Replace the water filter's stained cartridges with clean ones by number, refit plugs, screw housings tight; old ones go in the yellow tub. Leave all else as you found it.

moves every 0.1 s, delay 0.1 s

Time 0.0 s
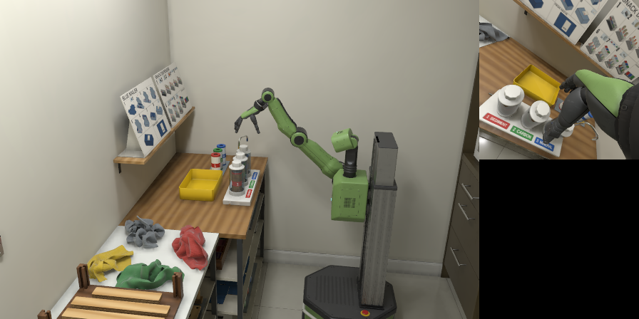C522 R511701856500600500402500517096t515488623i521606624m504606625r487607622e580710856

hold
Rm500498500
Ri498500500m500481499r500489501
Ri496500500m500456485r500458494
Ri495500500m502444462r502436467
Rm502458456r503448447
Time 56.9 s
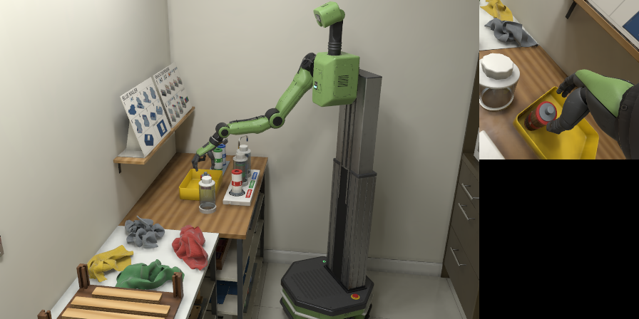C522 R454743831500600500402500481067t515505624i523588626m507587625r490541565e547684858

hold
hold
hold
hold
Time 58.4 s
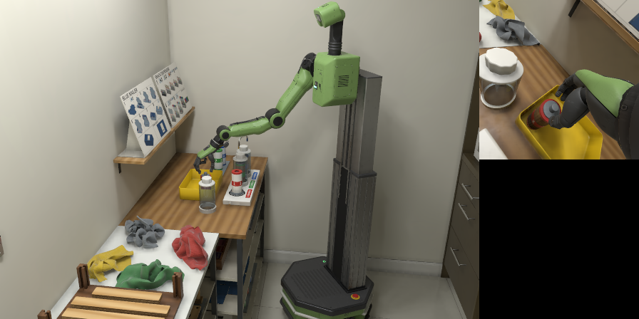C522 R455747830500600500402500480043t515517625i523577626m507574625r490541565e547684858

R500503500t500510500i500488500m500495500
R500501500t500509500i500493500m500495500
Rt500504500
Rt500502500i500499500m500499500
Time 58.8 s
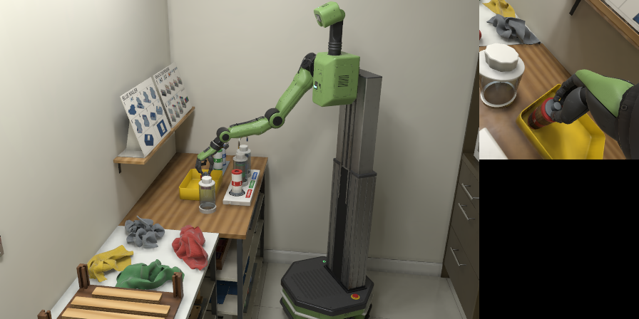C522 R455749830500600500402500480019t515529625i524562626m507564625r490541565e547684857

Rt500504499i500497499m499497499
Rt500502500i500499500m500499500
Rt500505500i500494500m500496500
R500499500t499500500i500499500m500496500
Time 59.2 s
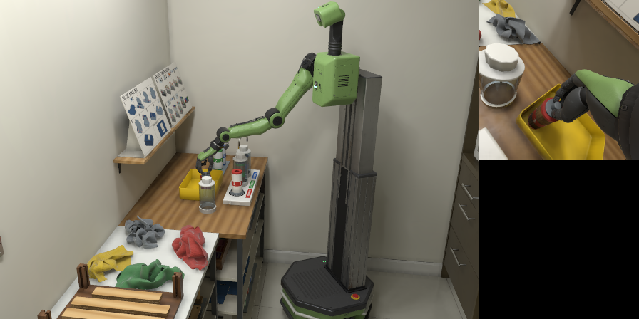C522 R455749830500600500402500480013t515532624i524561626m506560625r490541565e547684857

Rm500495500
Rt500503499i500498499m500499500
Rt501509498i499494499m500499499
Rt501513497i499492498m500498498r500500497
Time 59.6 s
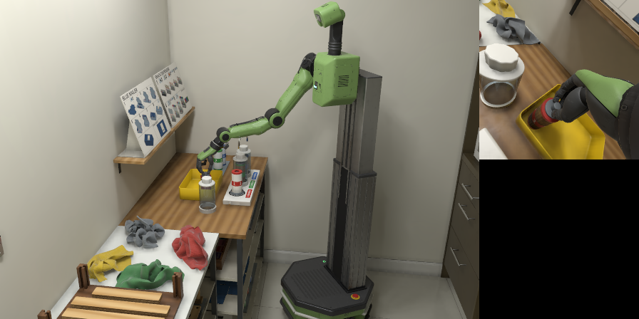C522 R455749830500600500402500480012t515531625i524559626m507558626r490541565e547684858

R500498500m500497498
R500493500t501510497m500496498r500500497
R501486500t502510497r500500497
R506477500m499496498
